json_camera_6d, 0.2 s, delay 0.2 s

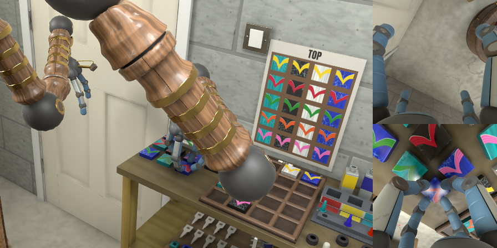R -2 121 1188, -10 89 44, 86 30 -42, 38, tips 0 -28 180, 30 0 179, 0 30 179, -29 0 179. L -465 -87 1447, -10 89 44, 78 34 -52, 195, tips 0 110 179, 110 0 179, 0 -110 179, -110 0 179. Base. Camera 1461, 10 -89 -44
{"right": {"position": [-0.002, 0.121, 1.188], "rotation": [0.508, -0.339, 0.792, 0.856, 0.300, -0.421], "gripper": 0.038, "thumb": [0.000, -0.028, 0.180], "index": [0.030, 0.000, 0.179], "middle": [0.000, 0.030, 0.179], "ring": [-0.029, 0.000, 0.179]}, "left": {"position": [-0.465, -0.087, 1.447], "rotation": [0.614, -0.293, 0.733, 0.783, 0.343, -0.519], "gripper": 0.195, "thumb": [0.000, 0.110, 0.179], "index": [0.110, 0.000, 0.179], "middle": [0.000, -0.110, 0.179], "ring": [-0.110, 0.000, 0.179]}, "base": [0.000, 0.000, 0.000]}

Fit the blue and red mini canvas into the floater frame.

{"right": {"position": [-0.001, 0.119, 1.187], "rotation": [0.509, -0.338, 0.791, 0.856, 0.300, -0.422], "gripper": 0.017, "thumb": [0.000, -0.020, 0.175], "index": [0.019, 0.000, 0.174], "middle": [0.000, 0.018, 0.174], "ring": [-0.018, 0.000, 0.174]}, "left": {"position": [-0.465, -0.086, 1.447], "rotation": [0.615, -0.293, 0.732, 0.783, 0.344, -0.519], "gripper": 0.195, "thumb": [0.000, 0.110, 0.179], "index": [0.110, 0.000, 0.179], "middle": [0.000, -0.110, 0.179], "ring": [-0.110, 0.000, 0.179]}, "base": [0.000, 0.000, 0.000]}
